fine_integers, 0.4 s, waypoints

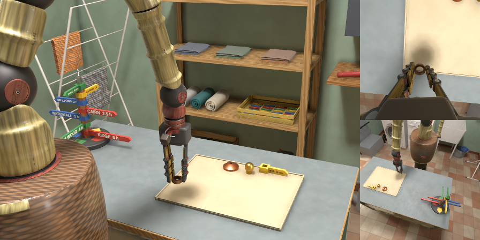R 404 -302 910, 0 0 -100, -14 -99 0, 32. Base. Camera -784 -541 1619, 90 17 -39, 17 -99 -4
40392,-30195,91032,31325,-2269,-11,3183,0,0,0

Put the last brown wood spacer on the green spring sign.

46093,-19683,99069,31352,2246,-63,2985,-10,0,-2
